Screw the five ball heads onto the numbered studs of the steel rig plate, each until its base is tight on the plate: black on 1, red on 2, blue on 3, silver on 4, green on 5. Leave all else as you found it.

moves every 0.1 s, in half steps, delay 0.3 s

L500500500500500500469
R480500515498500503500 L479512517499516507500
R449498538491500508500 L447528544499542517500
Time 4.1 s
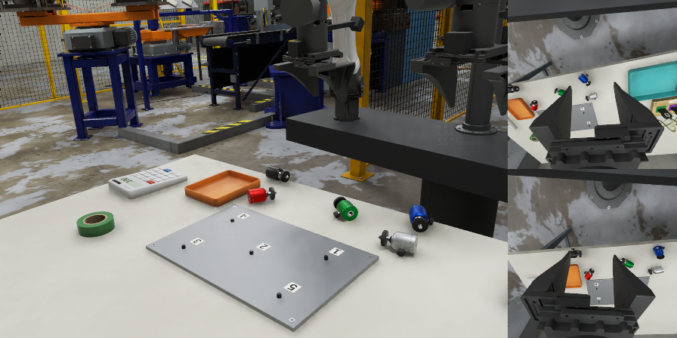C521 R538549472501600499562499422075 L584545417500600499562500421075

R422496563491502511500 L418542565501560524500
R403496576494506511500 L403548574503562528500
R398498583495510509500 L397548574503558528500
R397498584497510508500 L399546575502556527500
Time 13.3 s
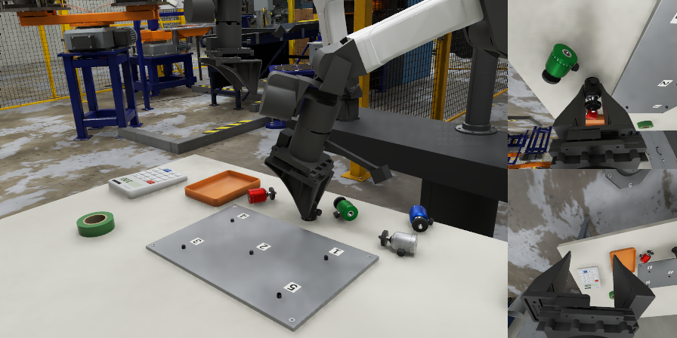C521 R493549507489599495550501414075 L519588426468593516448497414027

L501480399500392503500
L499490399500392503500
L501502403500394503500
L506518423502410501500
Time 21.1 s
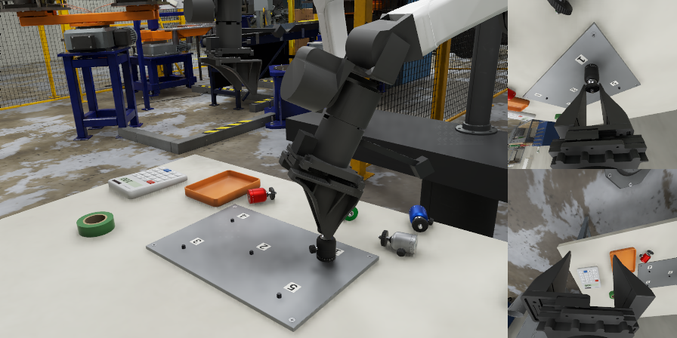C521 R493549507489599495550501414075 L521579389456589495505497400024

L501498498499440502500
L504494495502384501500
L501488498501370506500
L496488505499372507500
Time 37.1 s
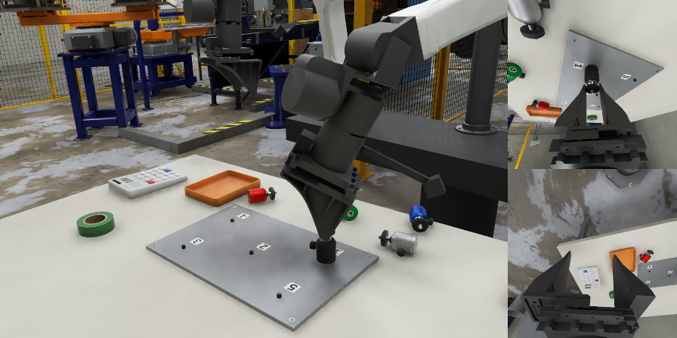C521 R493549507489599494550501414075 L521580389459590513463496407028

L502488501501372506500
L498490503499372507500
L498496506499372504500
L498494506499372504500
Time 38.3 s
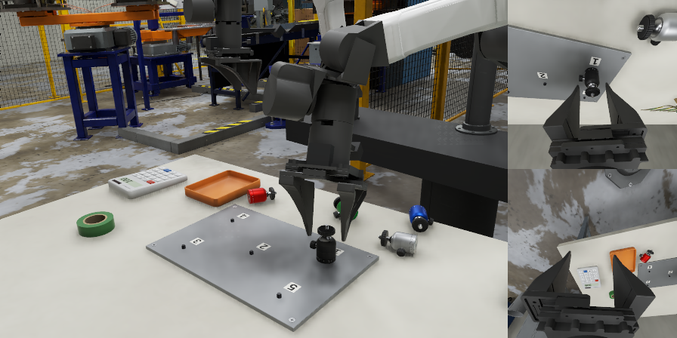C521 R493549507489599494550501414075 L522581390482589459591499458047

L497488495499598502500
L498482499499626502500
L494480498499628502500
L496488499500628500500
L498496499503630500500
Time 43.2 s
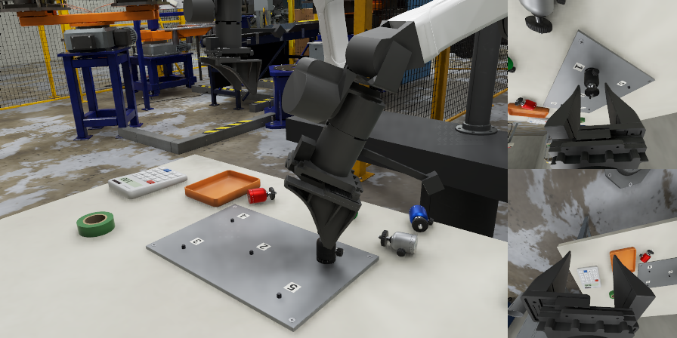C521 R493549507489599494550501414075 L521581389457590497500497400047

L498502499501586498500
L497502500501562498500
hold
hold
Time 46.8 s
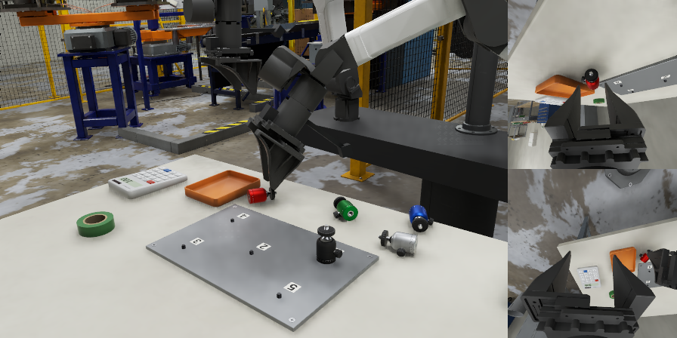C521 R493549507489599494550501414075 L503581448437575482524497403044

hold
hold
L507522498500500497468
hold
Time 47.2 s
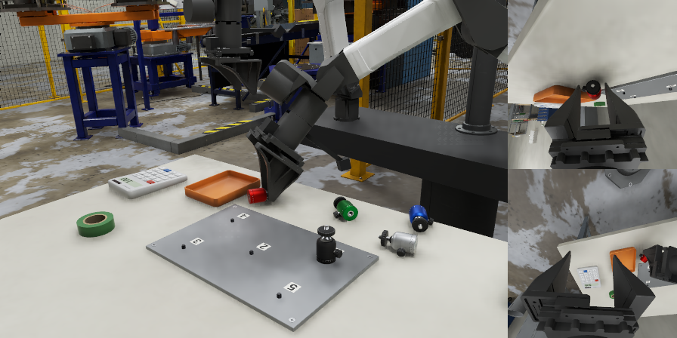C521 R493549507489599494550501414075 L502588448435574483523498403044

hold
hold
hold
hold
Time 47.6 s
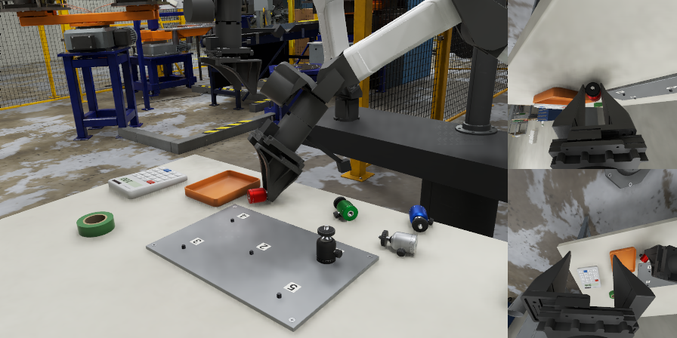C521 R493549507489599494550501414075 L502588448435574483524499403024

L503470492521490493500
L504432485542478490500
L508428481562462480500
L507444478573450476500
L505460478578442473500
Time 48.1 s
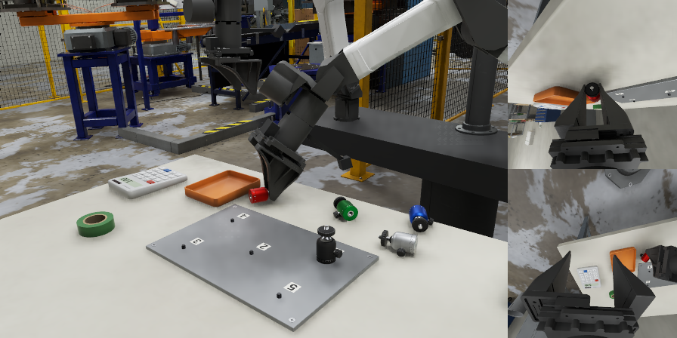C521 R493549507489599494550501414075 L503587447439578487527505404024

L508478481576442469500
L514492483574440462500
L518502487572440455500
L520510488570438451500
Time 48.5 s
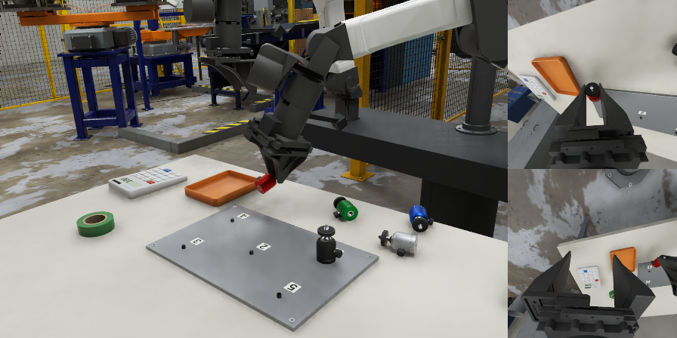C521 R493549507489599494550501414075 L506578444453588506555535424024

L520514488568438450500
L516506487567438451500
L506492487565440457500
L503498490558448462500
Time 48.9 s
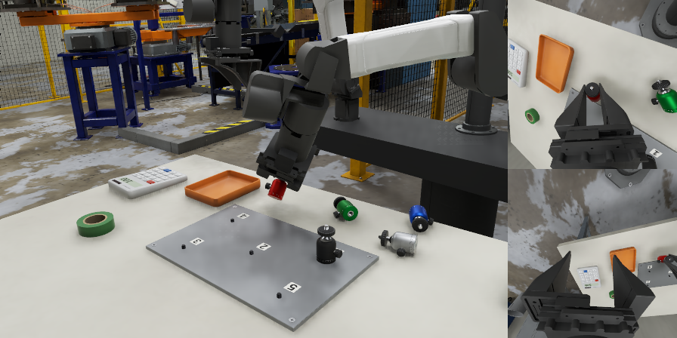C521 R493549507489599494550501414075 L509578441472588538591537481024

L502500494545460469500
L498502496529476482500
L501516496512490492500
L504518498
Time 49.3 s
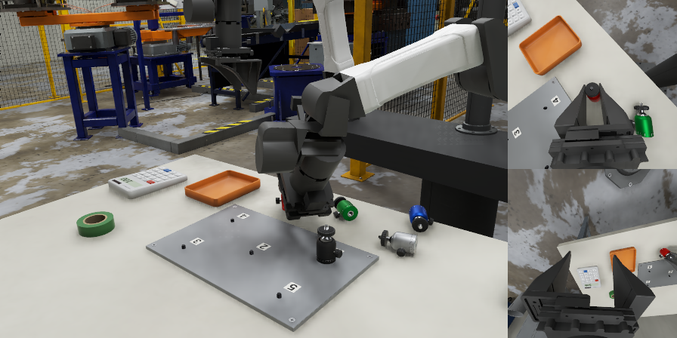C521 R493549507489599494550501414075 L511582439479575562596505527024

L504518498500498497520
L506518499
hold
hold
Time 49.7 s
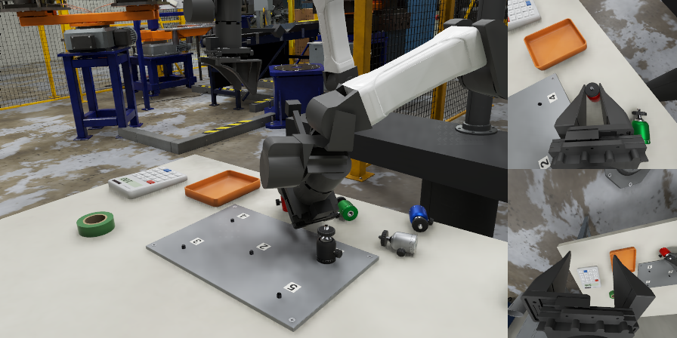C521 R493549507489599494550501414075 L511582439477570567594499533024

L500506497494502501500
L497492498475518521500
L491478495455538546500
L492476497444554560500
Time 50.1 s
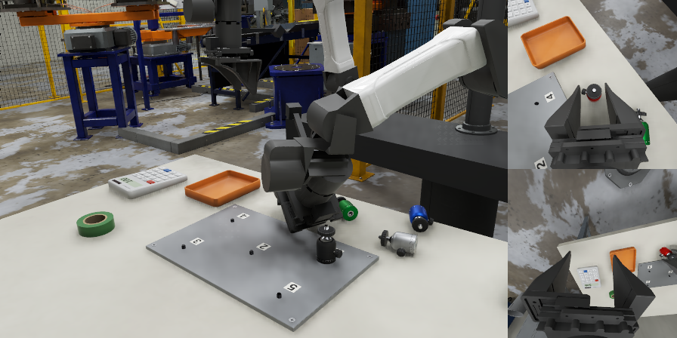C521 R493549507489599494550501414075 L511583439478571567594498533044

L491476498438560565500
L490474497438562565500
L491474495434564563500
L489478494431562560500
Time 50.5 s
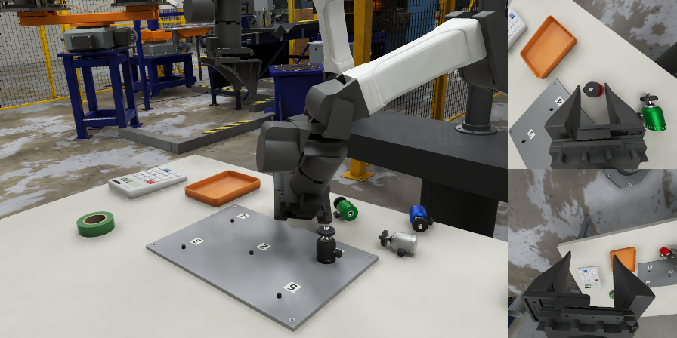C521 R493549507489599494550501414075 L512584438474581553596529504044

L492482494428562558500
L492484494426560554500
L491486493423558551500
L492484494420556546500
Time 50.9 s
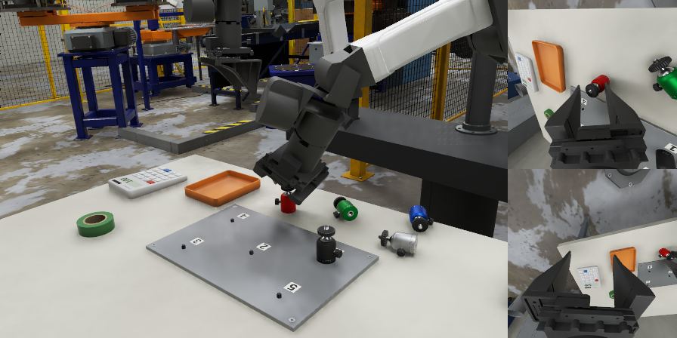C521 R493549507489599494550501414075 L511582437457585530568552448044

L494482495419552543500
L495480496427542537500
L497482498442532528500
L496484499465518518500
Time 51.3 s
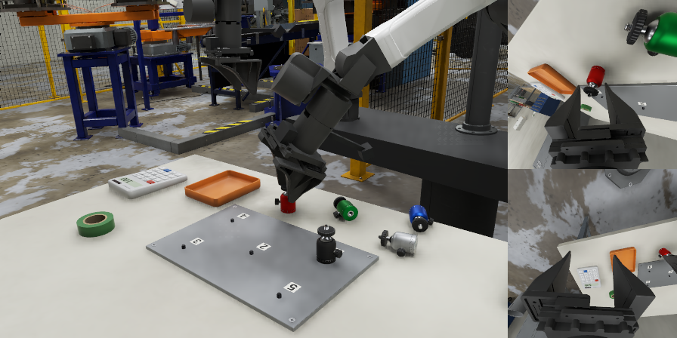C521 R493549507489599494550501414075 L510582436438578507524528407044

hold
hold
L499484502
hold
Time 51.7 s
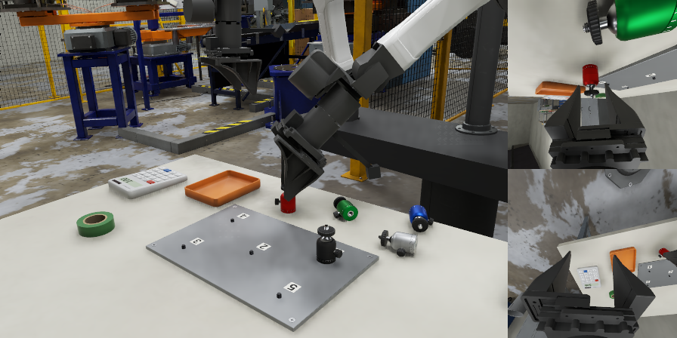C521 R493549507489599494550501414075 L509581435427569495504497400044

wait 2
L498514503499500502500
L498538503
L498544503
L500538503
L506532502
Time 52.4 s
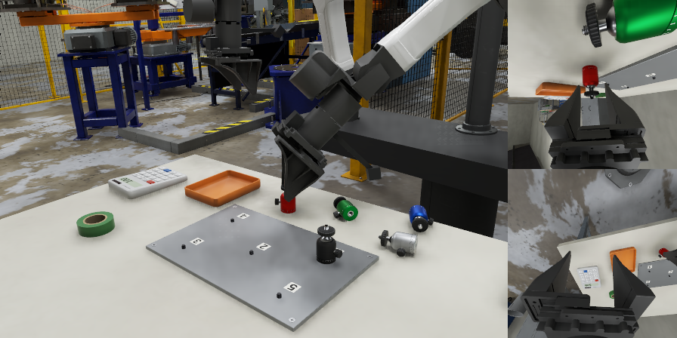C521 R493549507489599494550501414075 L509583435427568495504497400044

hold
hold
hold
L506520502498500496468
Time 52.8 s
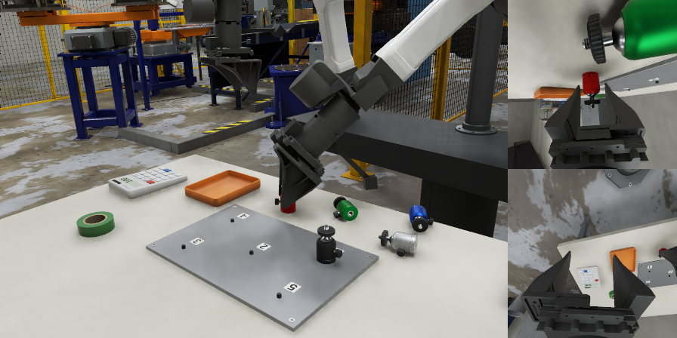C521 R493549507489599494550501414075 L508585435426567495504497400044

hold
hold
hold
L500504487500492497500
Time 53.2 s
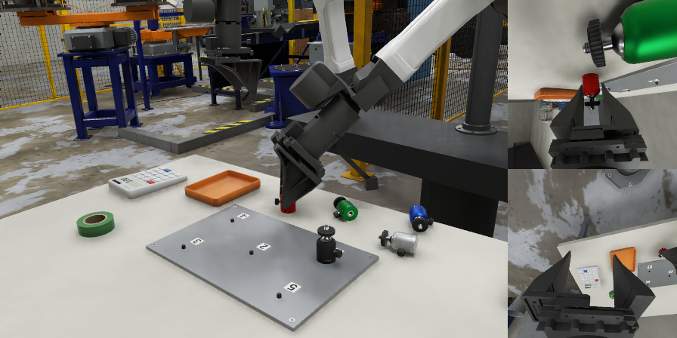C521 R493549507489599494550501414075 L508586435426567495504497400027

L488478460501478498500
L476464437501466498500
L459462411502458501500
L453470396500456503500
L455478390500454503500
